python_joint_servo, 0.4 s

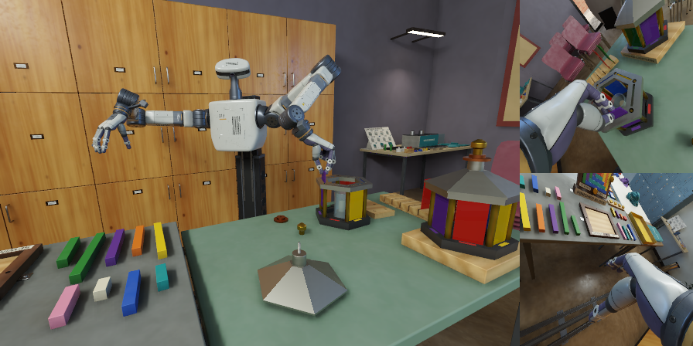R joints 94 57 -80 104 68 -77 47, 602 -270 282, 0 0 -100, 100 0 0, 96, tips 15 -12 123, 21 106 124, 4 106 125, -13 107 122, -28 104 102. L joints -32 128 6 109 88 -84 145, 421 517 186, -1 5 -100, 35 -94 -6, 0, tips 16 -37 124, 24 -51 126, 7 -52 125, -10 -43 56, -22 -42 51. Torso joints 650. Base. Camera 1306 611 368, -91 -35 -21, -35 93 -4
right.servo_j([1.645, 1.001, -1.404, 1.809, 1.195, -1.337, 0.827])
right.gripper.move(0.096)
right.move_thumb(0.015, -0.012, 0.123)
right.move_index(0.021, 0.106, 0.124)
right.move_middle(0.004, 0.106, 0.125)
right.move_ring(-0.013, 0.107, 0.122)
right.move_little(-0.028, 0.104, 0.102)
left.servo_j([-0.553, 2.238, 0.106, 1.904, 1.532, -1.469, 2.528])
left.gripper.move(0.000)
left.move_thumb(0.016, -0.037, 0.124)
left.move_index(0.024, -0.051, 0.126)
left.move_middle(0.007, -0.052, 0.125)
left.move_ring(-0.010, -0.043, 0.056)
left.move_little(-0.022, -0.042, 0.051)
torso.move(0.650)
base.move(0.000, 0.000, 0.000)

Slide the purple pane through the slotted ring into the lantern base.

left.servo_j([-0.618, 2.230, 0.114, 1.900, 1.501, -1.430, 2.568])
left.move_thumb(0.018, -0.051, 0.119)
left.move_index(0.022, -0.043, 0.123)
left.move_middle(0.006, -0.046, 0.122)
left.move_ring(-0.011, -0.043, 0.056)
left.move_little(-0.021, -0.041, 0.051)
